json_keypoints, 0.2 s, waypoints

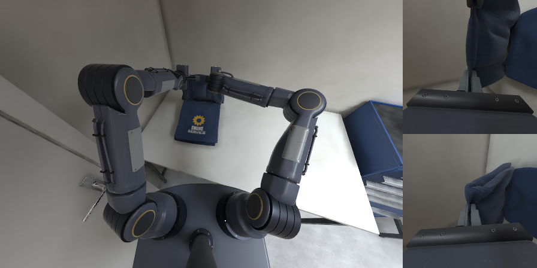R 706 -69 1130, 87 -3 -50, -49 7 -87, 5. L 724 74 1129, 85 -21 -49, -49 8 -87, 6. Base. Head 0 57. Camera 44 0 1588, 54 0 -84, 0 -100 0
{"right": {"points": [602.3, -64.7, 1189.9, 712.6, -69.3, 1141.1, 700.4, -67.7, 1119.6]}, "left": {"points": [622.9, 98.9, 1187.7, 718.0, 74.8, 1117.4, 730.7, 72.8, 1140.1]}, "base": [0.0, 0.0, 0.000], "head": [0.000, 0.999]}

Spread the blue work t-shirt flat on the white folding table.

{"right": {"points": [610.3, -68.9, 1199.3, 721.2, -70.8, 1152.2, 710.8, -68.3, 1132.7]}, "left": {"points": [631.1, 99.5, 1196.4, 727.6, 73.5, 1128.6, 740.4, 72.8, 1152.4]}, "base": [0.2, -0.1, 0.000]}
